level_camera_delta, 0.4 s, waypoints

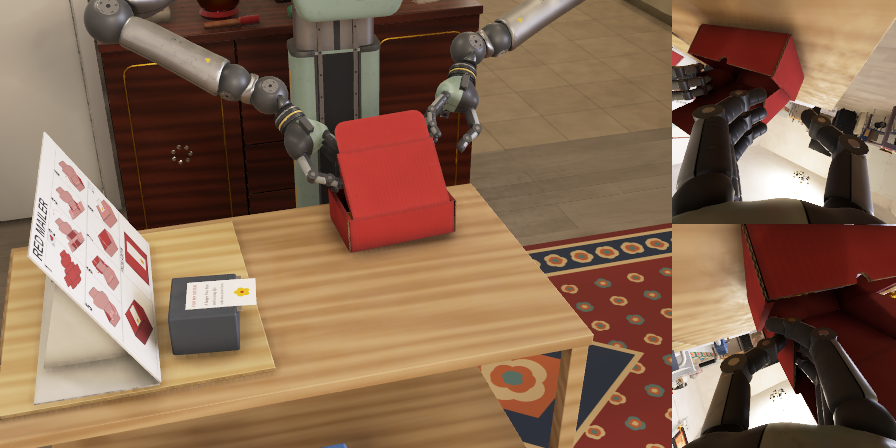R -11 827 1563, 60 53 -59, 79 -27 55, 0, tips 0 -5 143, 23 -10 139, 0 9 147, -23 5 146. L 213 804 1687, -25 54 -80, 95 29 -10, 40, tips 0 29 145, 23 -28 146, 0 -28 146, -23 -27 146. Base. Camera 934, -1 51 86, 100 2 0

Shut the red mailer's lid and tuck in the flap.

R500503499501500500500t500517491i500500500m500474485r500480490 L532436473495503499523t500513500i500488500m500488500r500487500 B500500500
